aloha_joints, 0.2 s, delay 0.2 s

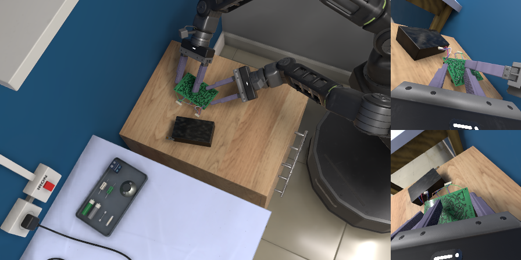R joints 45 41 -3 76 51 53 -100, 600 -501 56, 65 41 -64, 38 -91 -20, 70. L joints -42 96 31 58 38 -59 141, 548 -420 53, 88 -36 -31, -23 -89 40, 41. Torso joints 327. Camera 800 166 1275, -10 -38 -92, -86 50 -11
[-0.736, 1.670, 0.540, 1.013, 0.659, -1.035, 2.455, 0.38, 0.785, 0.707, -0.060, 1.321, 0.884, 0.924, -1.750, 0.64, 0.327]

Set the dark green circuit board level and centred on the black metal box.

[-0.730, 1.617, 0.558, 1.045, 0.674, -1.028, 2.424, 0.37, 0.766, 0.661, -0.066, 1.330, 0.859, 0.961, -1.700, 0.63, 0.327]
